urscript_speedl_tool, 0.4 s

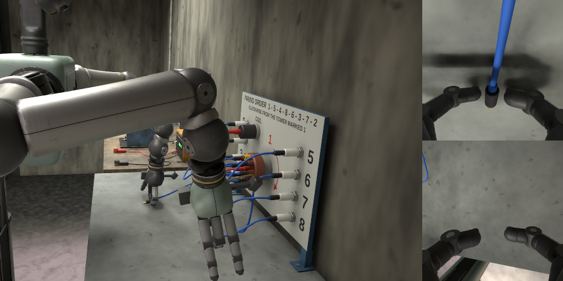R 25 344 653, 11 92 39, 26 35 -90, 25, tips 0 -22 128, 23 103 129, 0 20 131, -23 101 130. L -210 594 1352, -11 99 4, 31 7 -95, 24, tips 0 22 128, 23 -102 129, 0 -20 131, -23 -103 129. Base. Camera 602, 1 23 97, 100 -6 0

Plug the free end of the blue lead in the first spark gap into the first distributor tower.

speedl(in_tool([0.000, 0.000, 0.000, 0.00, 0.00, 0.00]), a=5) # right
rq_move(204) # right
set_thumb([0.000, 0.000, 0.000]) # right
set_index([0.000, 0.000, 0.000]) # right
set_middle([0.000, 0.000, 0.000]) # right
set_ring([0.000, 0.000, 0.000]) # right
speedl(in_tool([-0.001, -0.002, 0.003, 0.01, -0.01, 0.01]), a=5) # left
rq_move(210) # left
set_thumb([0.000, -0.005, 0.000]) # left
set_index([0.000, 0.000, 0.000]) # left
set_middle([0.000, 0.005, 0.000]) # left
set_ring([0.000, 0.000, 0.000]) # left
set_base([0.000, 0.000, 0.000])
